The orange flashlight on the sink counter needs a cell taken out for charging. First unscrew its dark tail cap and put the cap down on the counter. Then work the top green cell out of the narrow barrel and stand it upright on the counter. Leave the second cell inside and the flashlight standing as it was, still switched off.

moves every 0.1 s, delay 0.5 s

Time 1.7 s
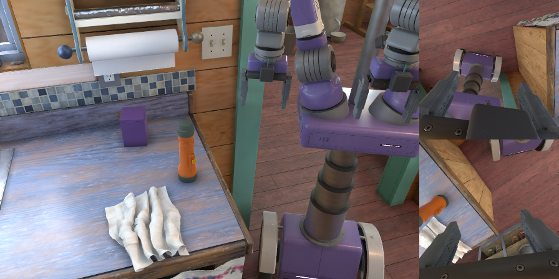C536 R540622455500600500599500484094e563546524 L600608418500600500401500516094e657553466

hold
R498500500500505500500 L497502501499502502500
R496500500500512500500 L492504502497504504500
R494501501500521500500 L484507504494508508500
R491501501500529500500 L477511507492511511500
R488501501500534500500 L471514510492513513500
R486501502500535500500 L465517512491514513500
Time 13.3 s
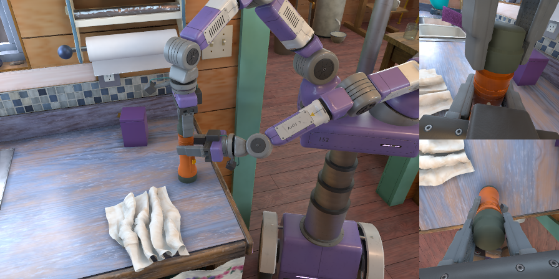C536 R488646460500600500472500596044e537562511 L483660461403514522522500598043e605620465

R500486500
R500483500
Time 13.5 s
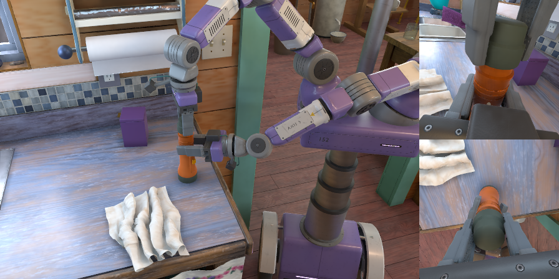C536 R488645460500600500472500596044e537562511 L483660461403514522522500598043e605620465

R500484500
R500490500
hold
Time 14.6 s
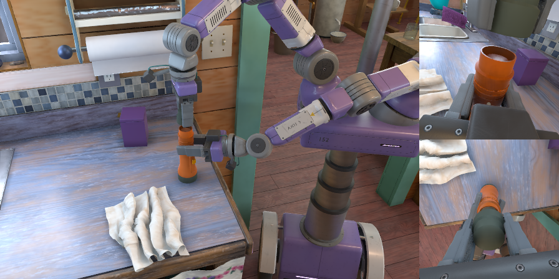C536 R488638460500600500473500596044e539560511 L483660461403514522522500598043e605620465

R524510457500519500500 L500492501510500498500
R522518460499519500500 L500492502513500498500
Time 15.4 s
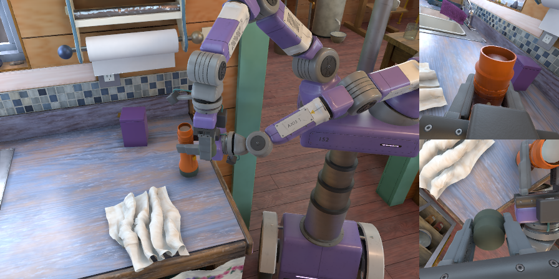C536 R504644429500600500522500598044e536566496 L483658462404514524522482596043e605619465

R502547498500514500500 L501498508515500497500
R501541498500510500500 L500498507515500497500
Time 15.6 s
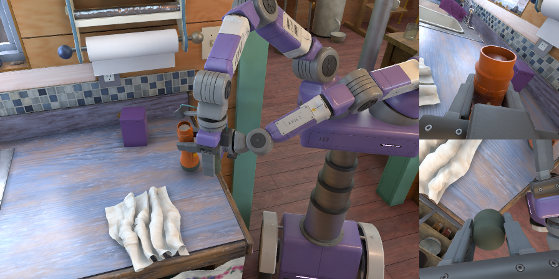C536 R507654425501600500536500593044e535570491 L483656463404514526521471593043e606617465

R500531499500506500500 L501499506514501497500
R500521500 L501498506513501497500
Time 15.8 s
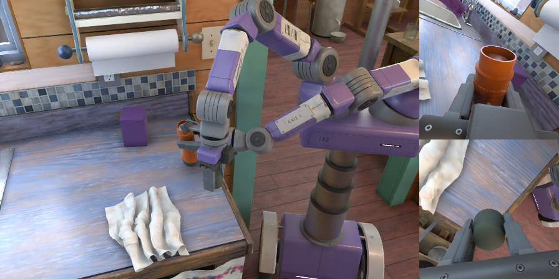C536 R508666423500600500548500587044e533574487 L483655465405513528521461590043e606617465

R501514500 L501499504511500498500
R501511500 L500498503509500498500
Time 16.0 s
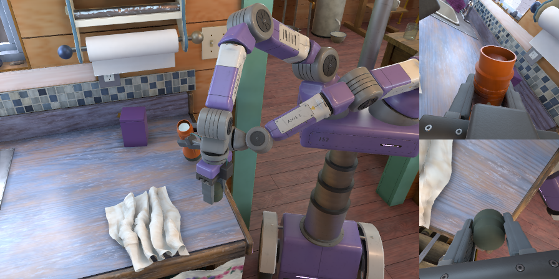C536 R508677423500600500559500580044e531579484 L483654467405512529520451585043e606616465

R500506500
hold
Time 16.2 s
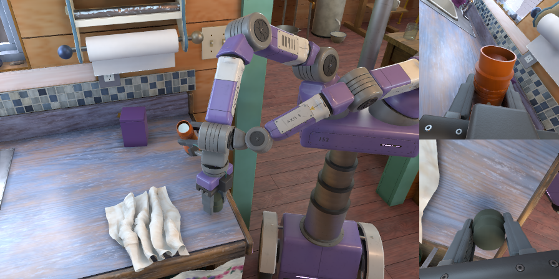C536 R508685422501600500565499576044e530584481 L483654468405511531518441579043e606616465

hold
R500501501500500500518
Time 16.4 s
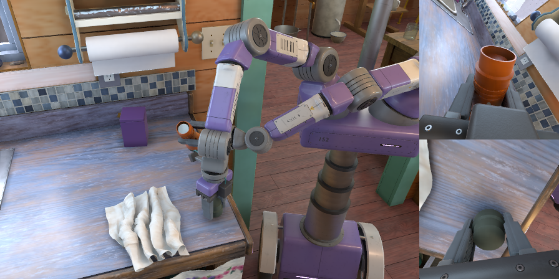C536 R508689422501600500565500576044e529586479 L484654469406511532517434573043e605617466

hold
hold
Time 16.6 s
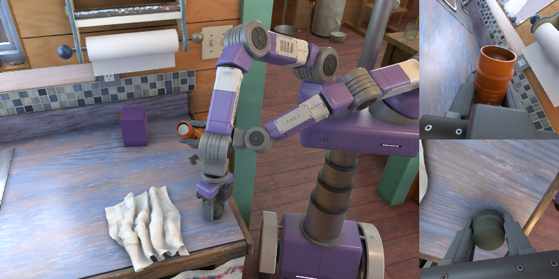C536 R508691422501600500565500576045e529588479 L484654470406510533516429569043e605617466

R500500500
R500498499 L501499500501500500500
R500492499 L501499501504500499500
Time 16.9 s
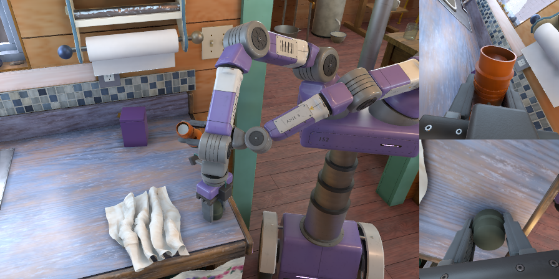C536 R508691422501600500565500576044e529588478 L484654470406510533516429569043e605617466

R500482500500500500460 L501499503508500499500
R500470501500500500460 L501499505512500498500
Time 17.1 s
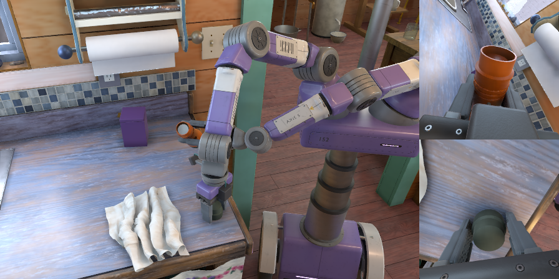C536 R508692422501600500565500576059e529588479 L484654470406510533516429569043e605617466

R499462501500501501460 L501500505515500496500
R493456506501508501500e506479515 L501499506517501496500
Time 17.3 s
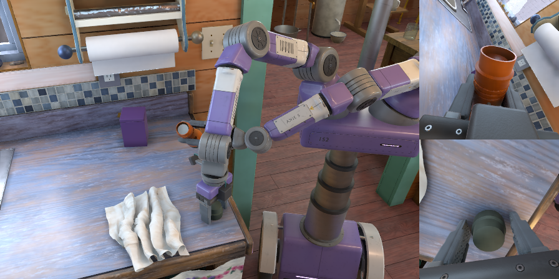C536 R508691422501600500565500576062e529588479 L484654470406510533516429569043e605617466

R486456514502516501463 L501499507517501496500
R475464524503525502500 L500500507517500496500
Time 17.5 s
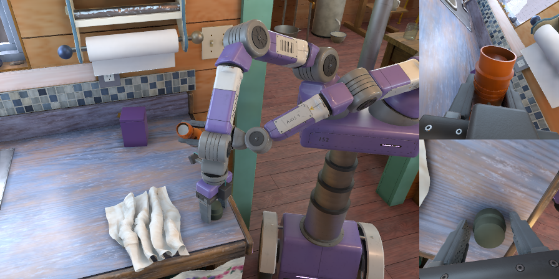C536 R508689422501600500565500576062e529587479 L484654470406510533516427566043e605617466

R468474531505533503500 L500499508517500496500
R464482536506536503500 L501500507517500496500
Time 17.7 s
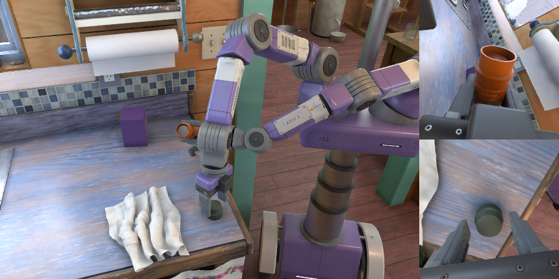C536 R508682422500600500565500576060e530584481 L484654471406508534514420558043e605617466

R464487537506536502500 L501499506516501496500
R469490538506537501500 L501500506516501496500
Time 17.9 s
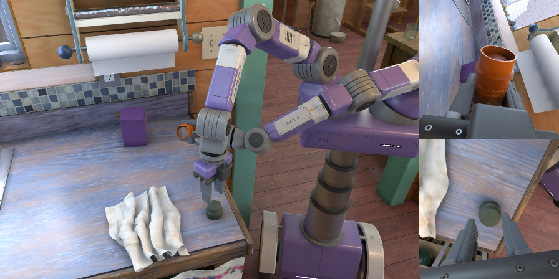C536 R506672424499600501571500570032e532579484 L484654472407507536512413547043e605618466

R477492537506535501500 L500499506516500497500
R487494530505528500500 L501499504514500497500
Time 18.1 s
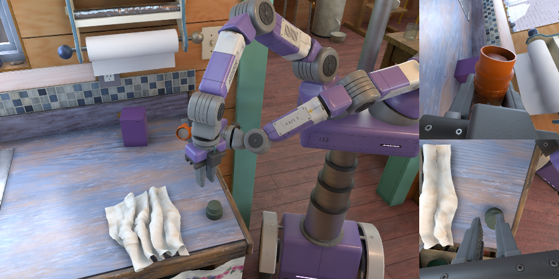C536 R500665430498600504585500553019e533575487 L484654474407505536509407536043e605619466

R496497521503520500500 L501499503510500498500
R500499512502511500500 L501499501505500499500
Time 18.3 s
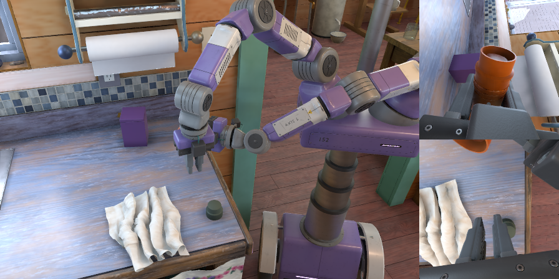C536 R492661438498600509596500528016e533573489 L484654475407504537506403524043e605619466

hold
L500498500
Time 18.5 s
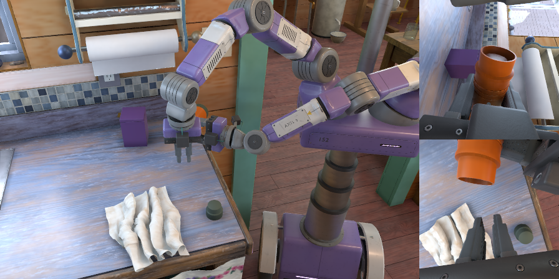C536 R485659446500599513600500500016e532574491 L484654477408502538503401512043e605620466

hold
hold
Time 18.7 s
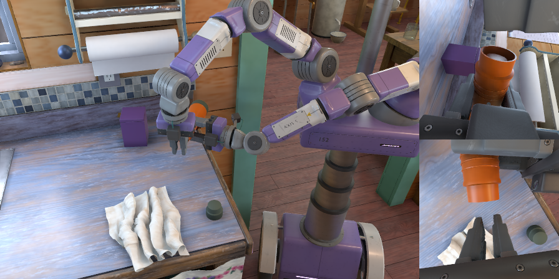C536 R483658452503599516598500481016e531574492 L484654478408500538501400502043e605621466

L500499500
L500497500503500499500
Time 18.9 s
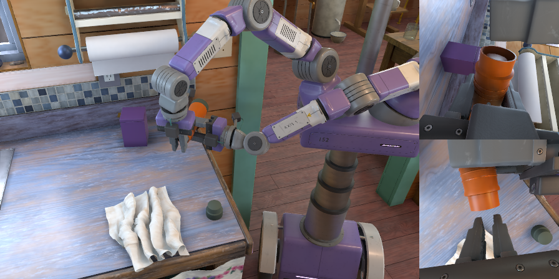C536 R483658454504598517597500475016e531573493 L485654478408500538500400500043e605621466

L500494500508500498500
L499490499512500497500
L499488498515500496500
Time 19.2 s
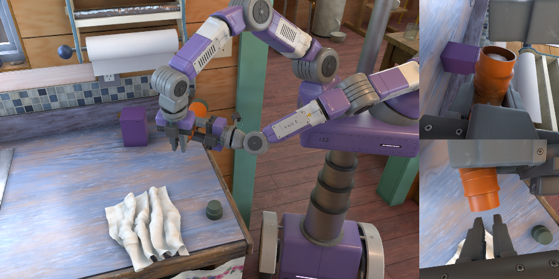C536 R483658454504598517597500475016e531573493 L484654478408500538500400500043e605621466

L500486498517500496500
L500487497518500496500
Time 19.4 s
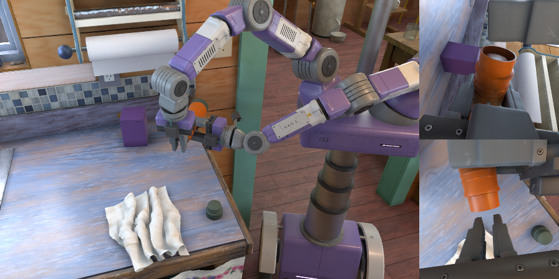C536 R483658454504598517597500475016e531573493 L484654478408500538500400500043e605621466

L499487497518500496500
R500500500 L499487497517500496500
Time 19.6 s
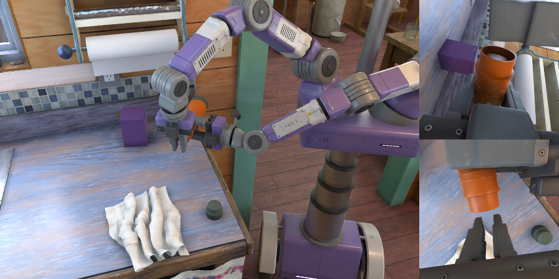C536 R483658454504598517597500475016e531573493 L484653478408499538498400492043e605620466

L500491498512500497500
L500496498
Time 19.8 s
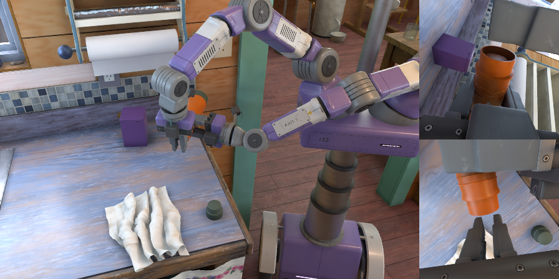C536 R483658454504598517597500475016e531573493 L484650477407498538494402481043e605619466

L500501500498500501500
L501505502492500502500
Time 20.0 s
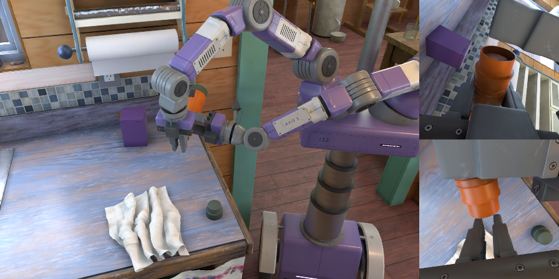C536 R483658454504598517597500475016e531573493 L484647477407496537491406468043e606618465

L501508503487500504500
L501510503484500505500
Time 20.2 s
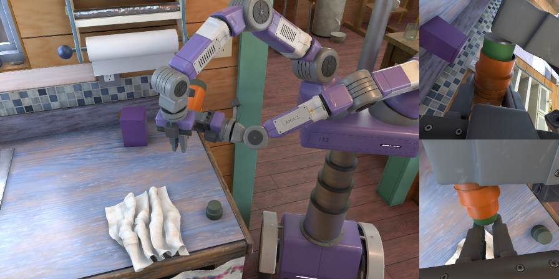C536 R483658454504598517597500475016e531573493 L484645476407494537488411457043e606618465

L501511503483500504500
L501511503483500504500
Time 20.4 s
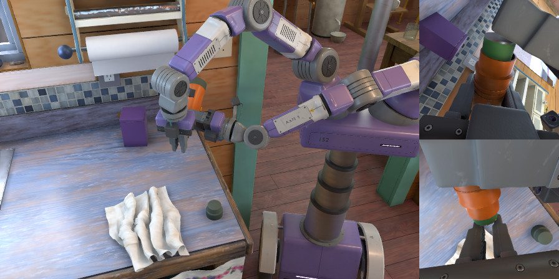C536 R483658454504598517597500475016e531573493 L484644476407494537488411455043e606617465

R500500500500500500529 L501511503484500504500
L501511502485500504500
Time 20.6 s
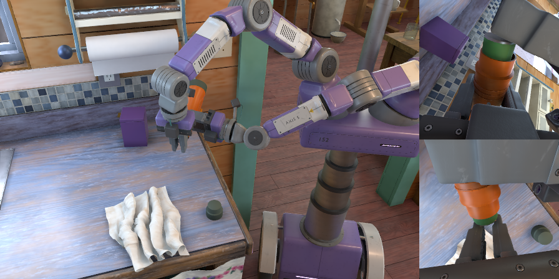C536 R483658454504598517597500475016e531573493 L484646477407495537490408462043e606618465

L500507500490500503500
L500503500496500501500
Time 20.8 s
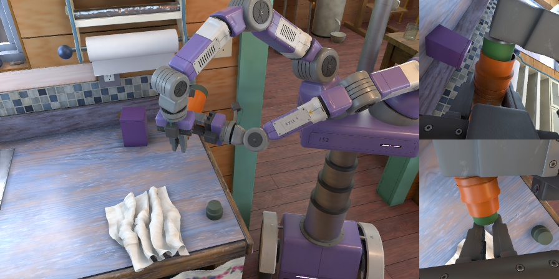C536 R483658454504598517597500475016e531573493 L484649477408496538493404474043e605619465

hold
hold
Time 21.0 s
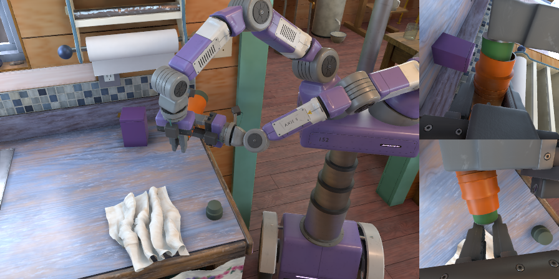C536 R483658454504598517597500475016e531573493 L484651478408498538496401487043e605619466

hold
hold
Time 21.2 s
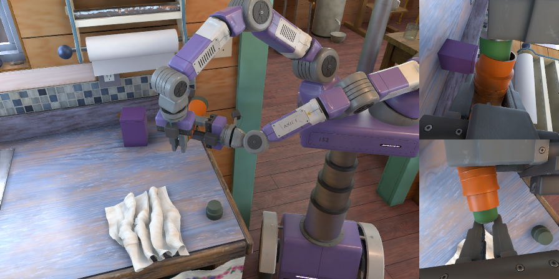C536 R483658454504598517597500475021e531573493 L484654478408500539499400498043e605620466

hold
R502501504499500500500
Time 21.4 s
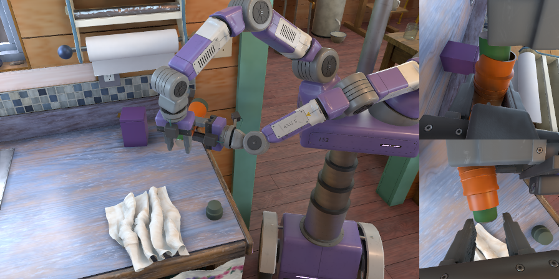C536 R483658454504598517597500475045e531573493 L484654478408500538500400500043e605621467

R503502507498500500500
R502502508498500501500
R502501506
R501501503499500500500
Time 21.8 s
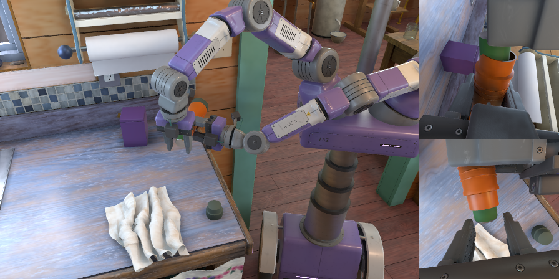C536 R483658454504598517597500475045e531573493 L484654478408500538499400500043e605620467

R500500501
hold
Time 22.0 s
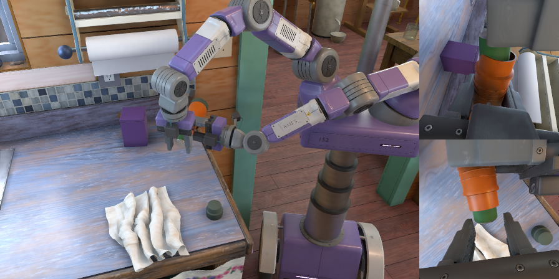C536 R484658455505598517597500475045e531573493 L484654478408500538499400500043e605620467

R500500500500500500460
R500500500500500500460
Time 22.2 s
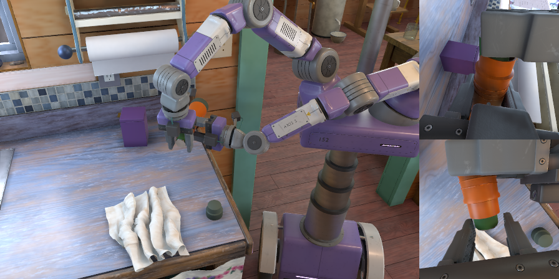C536 R484659457504599515597500475045e532571495 L484654478408500538499400500043e605620467

R501500500500500500460
hold
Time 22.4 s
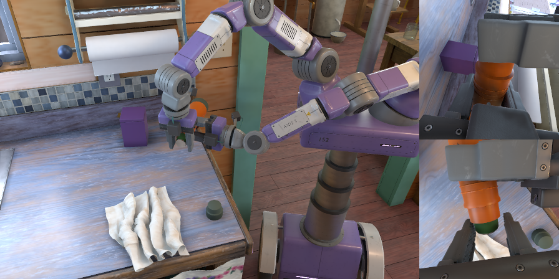C536 R484659457504599514597500475045e532571496 L484654478408500538500400500043e605620467

R500499500500500500461
hold
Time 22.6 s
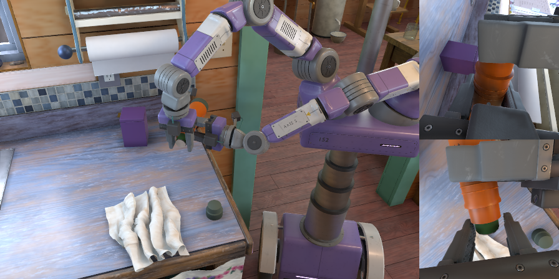C536 R484659457504599514597500475045e532571496 L484654478408500538499400500043e605620467

R500500500
hold
hold
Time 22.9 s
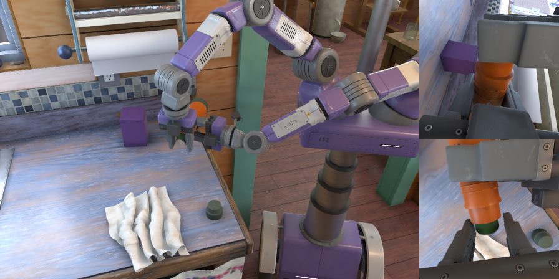C536 R484659457504599514597500475039e532571496 L484654478408500538499400500043e605620467

hold
hold
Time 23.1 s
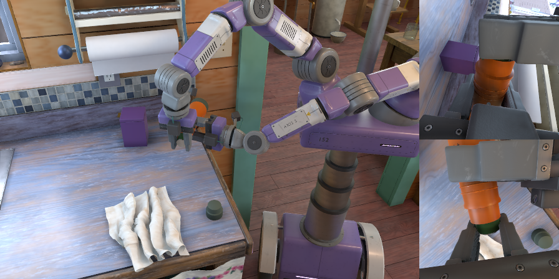C536 R484659457504599514597500475032e532571496 L484654478408500538500400500043e605620467

R499500494 L501499504
R497500489 L503499509e503497494
R496499486 L504499513e504494494
R495500487 L505500516499500501500
R488503499 L504500515495500502500
